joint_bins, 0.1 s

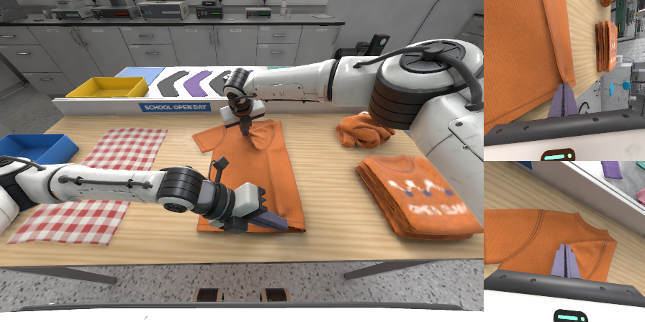R joints 100 0 -115 61 -96 65 -131, 652 -14 26, 46 -8 -89, 24 -95 20, 2. L joints 69 35 -90 130 64 -42 97, 293 -96 25, 0 -77 -64, 0 -64 77, 3. Torso joints 260. Base. Head 0 49. Camera 148 0 427, 66 0 -75, 0 -100 0

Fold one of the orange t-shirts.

128 127 128 126 128 128 127 8 128 129 128 128 129 128 127 9 128 128 128 128 128 128
